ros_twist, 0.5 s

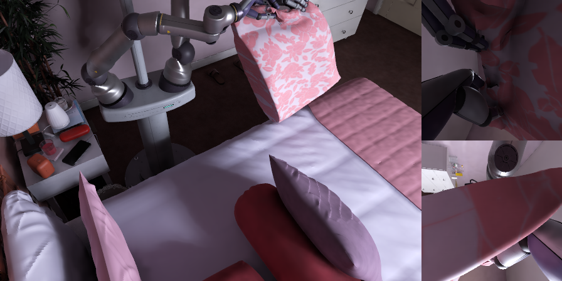R 313 489 685, 34 86 -37, -71 50 50, 7, tips 13 38 137, 23 60 137, 5 63 138, -13 60 134. L 301 628 673, 38 82 -43, -88 18 -44, 8, tips 26 -38 137, 24 -65 138, 5 -61 138, -13 -63 132. Camera 1262 -139 1264, -60 24 -77, 37 93 -1

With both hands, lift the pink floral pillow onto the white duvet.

right_twist: {linear: {x: 0.001, y: 0.023, z: -0.041}, angular: {x: -0.02, y: 0.04, z: -0.08}}
right_gripper: {position: 0.000}
right_thumb: {thumb_x: 0.001, thumb_y: 0.002, thumb_z: 0.000}
right_index: {index_x: 0.000, index_y: 0.000, index_z: 0.000}
right_middle: {middle_x: 0.000, middle_y: 0.000, middle_z: 0.000}
right_ring: {ring_x: 0.000, ring_y: 0.000, ring_z: 0.000}
left_twist: {linear: {x: 0.000, y: 0.022, z: -0.039}, angular: {x: -0.04, y: 0.06, z: 0.02}}
left_gripper: {position: 0.000}
left_thumb: {thumb_x: 0.000, thumb_y: 0.000, thumb_z: 0.000}
left_index: {index_x: 0.000, index_y: 0.002, index_z: 0.000}
left_middle: {middle_x: 0.000, middle_y: 0.000, middle_z: 0.000}
left_ring: {ring_x: 0.000, ring_y: 0.000, ring_z: 0.000}
